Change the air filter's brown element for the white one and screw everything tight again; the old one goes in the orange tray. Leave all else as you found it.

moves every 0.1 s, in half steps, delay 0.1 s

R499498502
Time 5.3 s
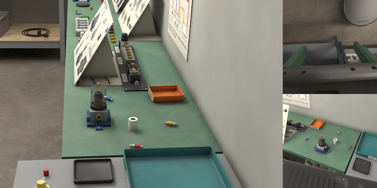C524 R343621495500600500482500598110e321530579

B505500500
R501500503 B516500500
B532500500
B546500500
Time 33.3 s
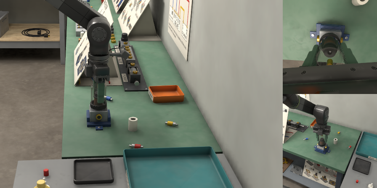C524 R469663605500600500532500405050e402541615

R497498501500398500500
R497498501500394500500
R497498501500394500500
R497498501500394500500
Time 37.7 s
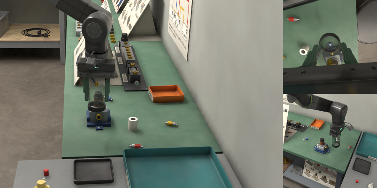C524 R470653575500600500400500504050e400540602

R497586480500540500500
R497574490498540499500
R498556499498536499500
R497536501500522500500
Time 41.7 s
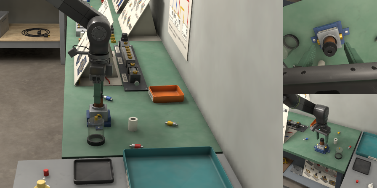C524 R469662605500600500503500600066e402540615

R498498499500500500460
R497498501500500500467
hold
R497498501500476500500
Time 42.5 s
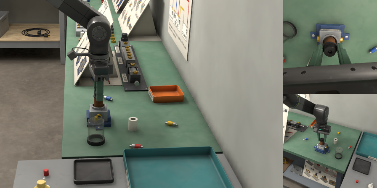C524 R469662605500600499456500590032e401540615

R497498501500400500500
R497498501500400500500
R497498501500400500500
R497498501500400500500
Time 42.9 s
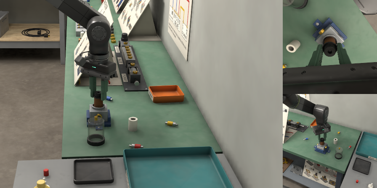C524 R469662605500600499410500544032e401540615

R497498501500400500500
R497498501500400500500
R497498501500398500500
R497498501500398500500
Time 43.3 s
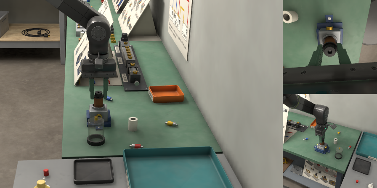C524 R469662605501600500404500472032e401540615

R497498501500400500500
R497498501500400500500
R497498501499400502500
R497498501500422500500
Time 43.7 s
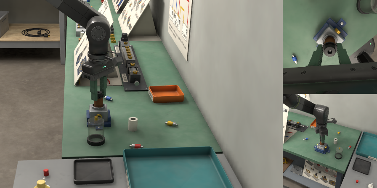C524 R469662605501600500449501414032e401540615

R497498501500462500500
hold
hold
R497498501500500500511
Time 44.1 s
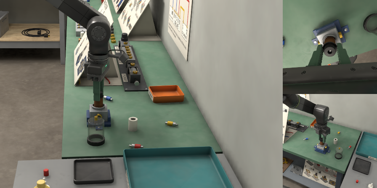C524 R469662605500600500483500401032e401540615

hold
hold
hold
R498498499500508500500
R498500499500546500500
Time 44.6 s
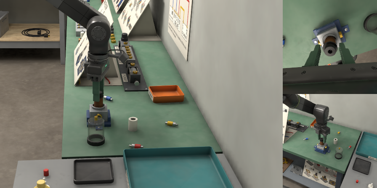C524 R469662605500600500482500402043e401540615

R498500499500588500500
R497498501500606500500
R497498501498610499500
R498498499498612499500
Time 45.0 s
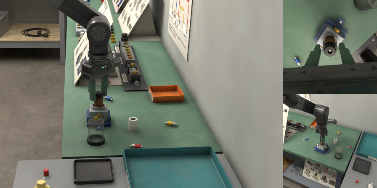C524 R469662605500600500421500439043e401540615

R498498499500612500500
R498498499500612500500
R498498499500610500500
R497498501500610500500
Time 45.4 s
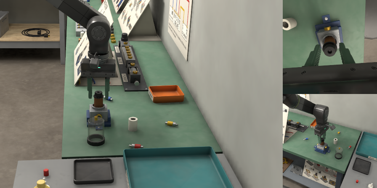C524 R469662605500600500400500507043e401540615

R497498501500612500500
R498498499500612500500
R498498499500610500500
R498498499500610500500
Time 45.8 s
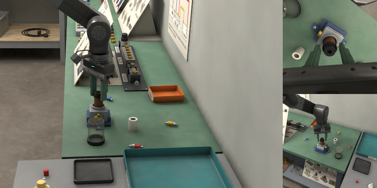C524 R469662605500600500438500578043e401540615

R497498501500612500500
R497500501500612500500
R498500499500612500500
R498498499501610498500
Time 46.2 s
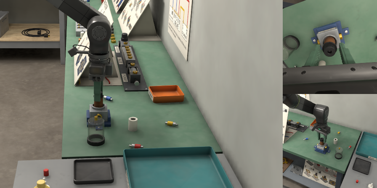C524 R469662605499600500516500599043e401540615

R498498499501610498500
R497498501500612500500
R497498501500612500500
R497498501500610500500
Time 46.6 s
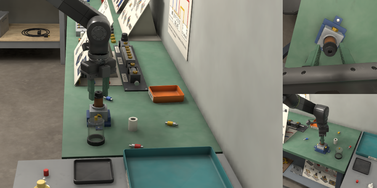C524 R469662605500600500584500555043e401540615

R498498499500610500500
R498498499500612500500
R498498499500612500500
R497498501500612500500
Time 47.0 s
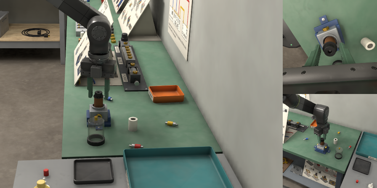C524 R469662605500600500597500476043e401540615

R497498501500610500500
R497498501500610500500
R498498499500604500500
R498498499498566499500
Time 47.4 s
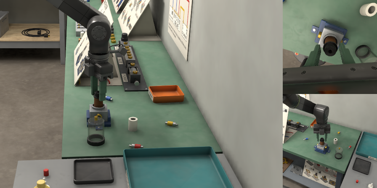C524 R469662605499600501548501412043e401540615

hold
hold
hold
R498500499501500498460
R498500499501500498460
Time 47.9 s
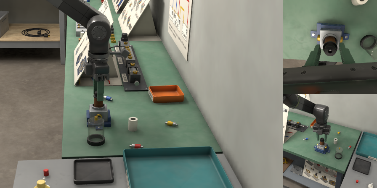C524 R469661605500600500531500405043e401540615

R498498499500500500460
R497498501
R497498501500500500467
hold
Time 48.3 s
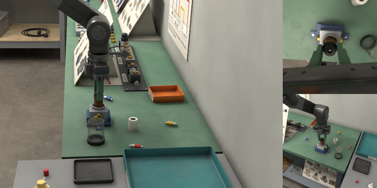C524 R469662605500600500531500405032e401540615

R497498501500476500500
R497498501500432500500
R497498501500400500500
R497498501500390500500
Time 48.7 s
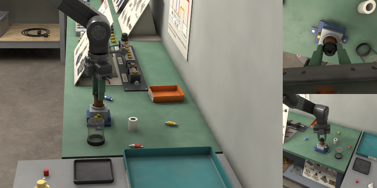C524 R469662605500600500560500420032e401540615

R497498501500388500500
R497498501500388500500
R497498501500390500500
R497498501500390500500
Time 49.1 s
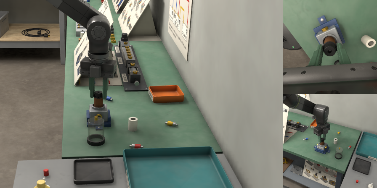C524 R469661605500600500600500500032e401540615

R497498501500388500500
R497498501500388500500
R497498501499388502500
R497498501499388502500
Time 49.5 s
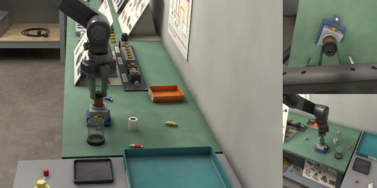C524 R469661605500600500575500566032e401540615

R497498501500390500500
R497498501500390500500
R497498501500388500500
R497498501500388500500
